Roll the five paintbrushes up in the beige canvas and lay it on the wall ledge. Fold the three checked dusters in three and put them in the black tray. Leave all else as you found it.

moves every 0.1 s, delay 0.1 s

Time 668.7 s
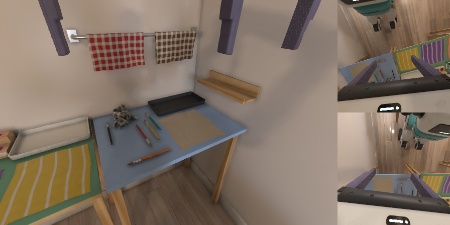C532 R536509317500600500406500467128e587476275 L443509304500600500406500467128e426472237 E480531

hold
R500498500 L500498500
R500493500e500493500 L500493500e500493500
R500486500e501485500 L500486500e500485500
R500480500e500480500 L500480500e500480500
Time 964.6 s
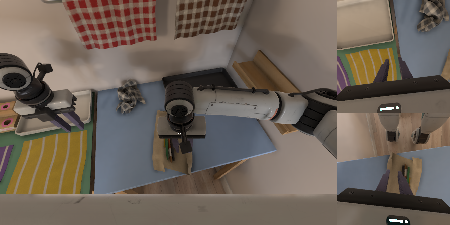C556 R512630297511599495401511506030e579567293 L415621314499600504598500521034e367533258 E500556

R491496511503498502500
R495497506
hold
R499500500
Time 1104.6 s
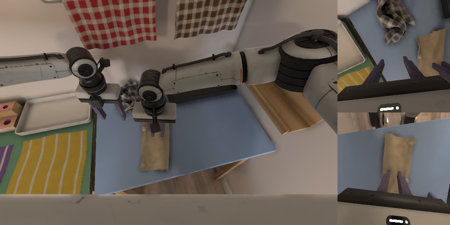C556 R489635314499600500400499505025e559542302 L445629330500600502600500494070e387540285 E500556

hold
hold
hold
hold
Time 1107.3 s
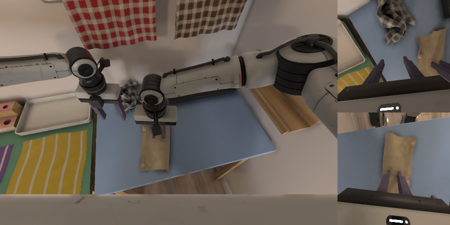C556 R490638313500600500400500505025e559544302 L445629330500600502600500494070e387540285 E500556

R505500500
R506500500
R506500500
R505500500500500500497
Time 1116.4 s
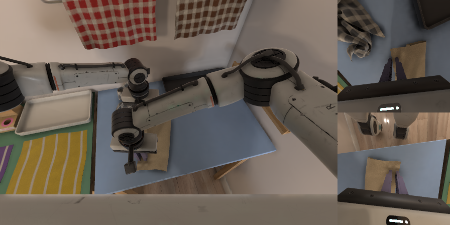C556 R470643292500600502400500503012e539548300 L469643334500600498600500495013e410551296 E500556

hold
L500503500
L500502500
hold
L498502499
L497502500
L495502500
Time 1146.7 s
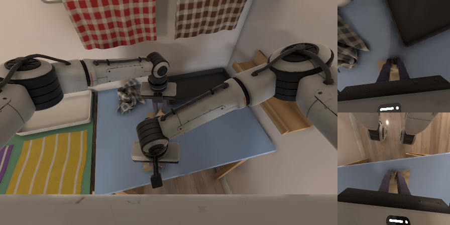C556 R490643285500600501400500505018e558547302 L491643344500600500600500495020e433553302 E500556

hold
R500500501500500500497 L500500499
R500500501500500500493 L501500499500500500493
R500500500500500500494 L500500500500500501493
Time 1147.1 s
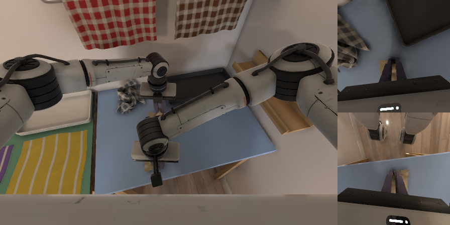C556 R490643286500600500400500505011e558547302 L490643344500600500600500495013e433553302 E500556

L500500500
hold
hold
hold
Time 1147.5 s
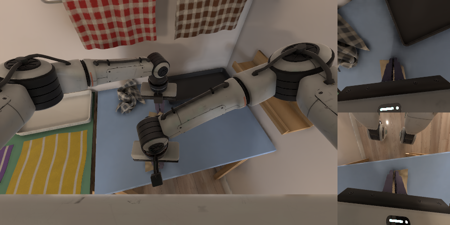C556 R490643286500600501400500505007e558547302 L490643344499600500600501495005e433553302 E500556

hold
hold
hold
hold
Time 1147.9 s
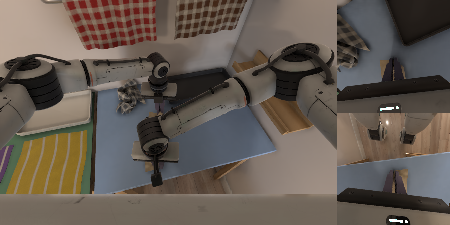C556 R490643286500600501400500505007e558547302 L490643344499600500600501495005e433553302 E500556

hold
hold
hold
hold
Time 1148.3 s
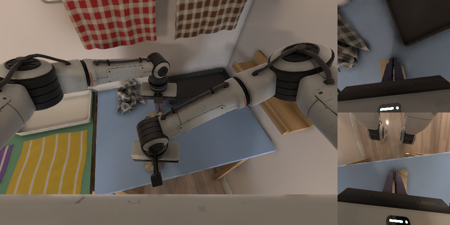C556 R490643286500600501400500505007e558547302 L490643344499600500600501495005e433553302 E500556

hold
hold
hold
hold
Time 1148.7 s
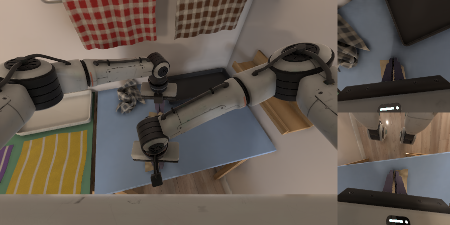C556 R490643286500600501400500505007e558547302 L490643344499600500600501495005e433553302 E500556

hold
hold
hold
hold
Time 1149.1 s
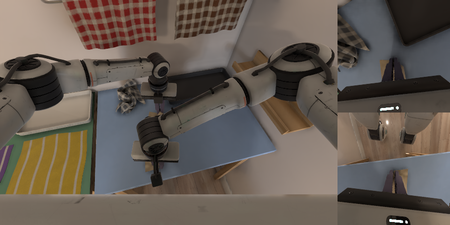C556 R490643286500600501400500505007e558547302 L490643344499600500600501495005e433553302 E500556

hold
hold
hold
hold
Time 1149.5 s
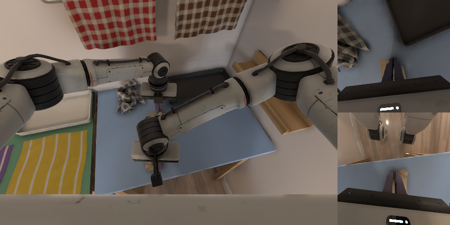C556 R490643286500600501400500505007e558547302 L490643344499600500600501495005e433553302 E500556

hold
hold
hold
hold
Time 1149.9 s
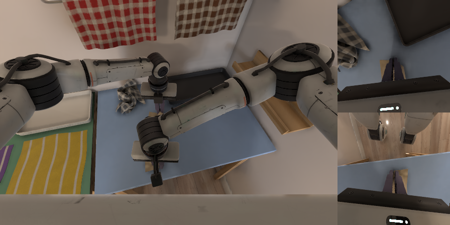C556 R490643286500600501400500505007e558547302 L490643344499600500600501495005e433553302 E500556

hold
hold
hold
hold
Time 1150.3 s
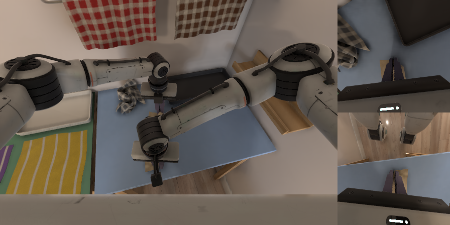C556 R490643286500600501400500505007e558547302 L490643344499600500600501495005e433553302 E500556

hold
hold
hold
hold
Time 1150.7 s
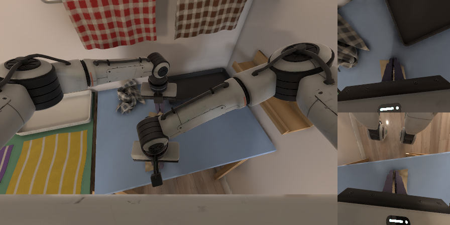C556 R490643286500600501400500505007e558547302 L490643344499600500600501495005e433553302 E500556

hold
hold
hold
hold
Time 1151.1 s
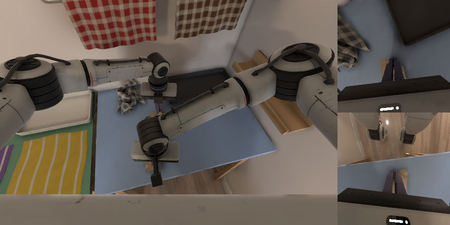C556 R490643286500600501400500505007e558547302 L490643344499600500600501495005e433553302 E500556

hold
hold
hold
hold
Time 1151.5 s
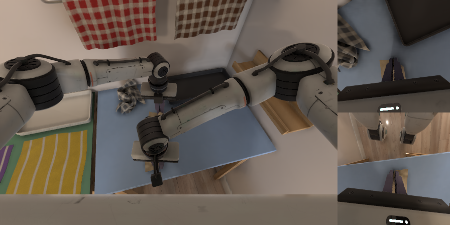C556 R490643286500600501400500505007e558547302 L490643344499600500600501495005e433553302 E500556

hold
hold
hold
hold
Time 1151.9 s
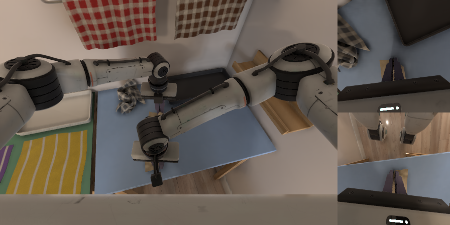C556 R490643286500600501400500505007e558547302 L490643344499600500600501495005e433553302 E500556

hold
hold
hold
hold
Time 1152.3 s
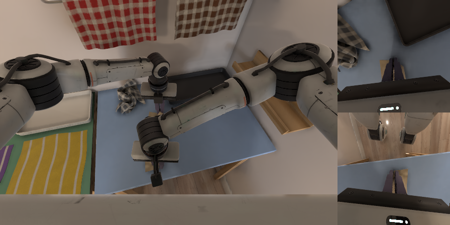C556 R490643286500600501400500505007e558547302 L490643344499600500600501495005e433553302 E500556

hold
hold
hold
hold
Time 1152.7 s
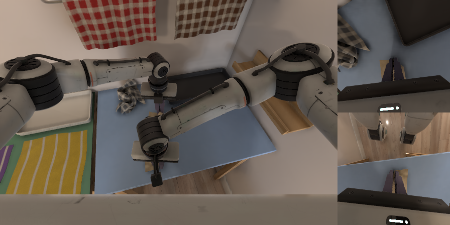C556 R490643286500600501400500505007e558547302 L490643344499600500600501495005e433553302 E500556

hold
hold
hold
hold
hold
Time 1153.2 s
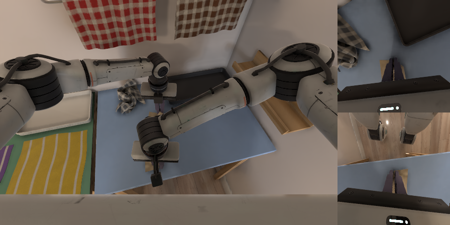C556 R490643286500600501400500505007e558547302 L490643344499600500600501495005e433553302 E500556

hold
hold
hold
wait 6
L500499500
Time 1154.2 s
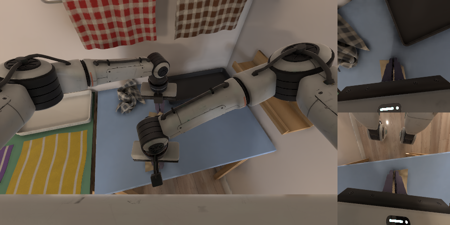C556 R490643286500600501400500505007e558547302 L490643344499600500600501495005e433553302 E500556

R500499500
R500498500 L500498500
R500497501 L500497500
R500497501 L500496500
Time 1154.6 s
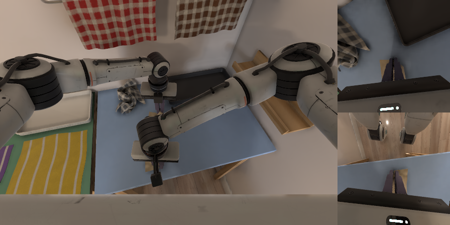C556 R490643286500600500400500505007e558547302 L490643344499600500600501495005e433553302 E500556

R500496500 L500496500
R501496500 L500496500
R501496500 L500496500
R500496500 L500496500
